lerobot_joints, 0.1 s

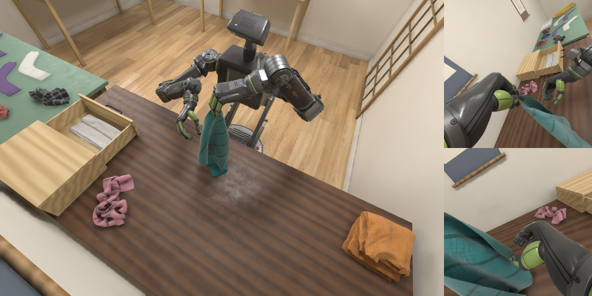R joints 69 25 -48 116 33 -80 116, 544 6 229, 38 80 -47, 90 -43 0, 26, tips 15 27 124, 21 67 126, 4 67 126, -13 68 121, -27 70 109. L joints 118 31 -66 65 109 -80 -9, 531 102 413, 18 -25 -95, -54 78 -31, 0, tips 13 -56 121, 22 -51 126, 3 -46 125, -13 -47 122, -28 -49 109. Torso joints 245. Base. Camera 947 327 886, -51 -24 -83, -49 87 5
{"right_j1.pos": 69.4, "right_j2.pos": 25.2, "right_j3.pos": -47.7, "right_j4.pos": 115.9, "right_j5.pos": 32.8, "right_j6.pos": -80.4, "right_j7.pos": 115.6, "right_grip.pos": 27, "right_thumb_x.pos": 14.6, "right_thumb_y.pos": 26.5, "right_thumb_z.pos": 124.3, "right_index_x.pos": 21.1, "right_index_y.pos": 67.1, "right_index_z.pos": 125.5, "right_middle_x.pos": 4.0, "right_middle_y.pos": 67.3, "right_middle_z.pos": 125.7, "right_ring_x.pos": -13.0, "right_ring_y.pos": 67.7, "right_ring_z.pos": 121.2, "right_little_x.pos": -27.2, "right_little_y.pos": 69.8, "right_little_z.pos": 108.8, "left_j1.pos": 117.8, "left_j2.pos": 31.3, "left_j3.pos": -65.7, "left_j4.pos": 65.3, "left_j5.pos": 109.3, "left_j6.pos": -79.9, "left_j7.pos": -9.1, "left_grip.pos": 0, "left_thumb_x.pos": 12.6, "left_thumb_y.pos": -56.3, "left_thumb_z.pos": 121.0, "left_index_x.pos": 22.1, "left_index_y.pos": -51.0, "left_index_z.pos": 125.9, "left_middle_x.pos": 2.8, "left_middle_y.pos": -45.8, "left_middle_z.pos": 124.6, "left_ring_x.pos": -12.6, "left_ring_y.pos": -46.9, "left_ring_z.pos": 121.7, "left_little_x.pos": -27.7, "left_little_y.pos": -49.0, "left_little_z.pos": 109.3, "t1.pos": 245.1, "forward.pos": 0.0, "left.pos": 0.0, "turn_left.pos": 0.0}

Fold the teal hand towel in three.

{"right_j1.pos": 71.1, "right_j2.pos": 21.2, "right_j3.pos": -50.0, "right_j4.pos": 116.2, "right_j5.pos": 27.3, "right_j6.pos": -87.2, "right_j7.pos": 120.6, "right_grip.pos": 27, "right_thumb_x.pos": 14.5, "right_thumb_y.pos": 25.8, "right_thumb_z.pos": 124.8, "right_index_x.pos": 21.1, "right_index_y.pos": 67.3, "right_index_z.pos": 125.5, "right_middle_x.pos": 4.1, "right_middle_y.pos": 67.2, "right_middle_z.pos": 125.7, "right_ring_x.pos": -13.0, "right_ring_y.pos": 67.5, "right_ring_z.pos": 121.2, "right_little_x.pos": -27.2, "right_little_y.pos": 69.6, "right_little_z.pos": 108.8, "left_j1.pos": 117.7, "left_j2.pos": 31.3, "left_j3.pos": -65.7, "left_j4.pos": 65.3, "left_j5.pos": 109.3, "left_j6.pos": -79.9, "left_j7.pos": -9.1, "left_grip.pos": 0, "left_thumb_x.pos": 20.9, "left_thumb_y.pos": -88.1, "left_thumb_z.pos": 99.5, "left_index_x.pos": 18.5, "left_index_y.pos": -25.2, "left_index_z.pos": 112.5, "left_middle_x.pos": 5.7, "left_middle_y.pos": -35.6, "left_middle_z.pos": 118.4, "left_ring_x.pos": -12.6, "left_ring_y.pos": -47.0, "left_ring_z.pos": 121.7, "left_little_x.pos": -27.7, "left_little_y.pos": -49.7, "left_little_z.pos": 109.3, "t1.pos": 245.1, "forward.pos": 0.0, "left.pos": 0.0, "turn_left.pos": 0.0}
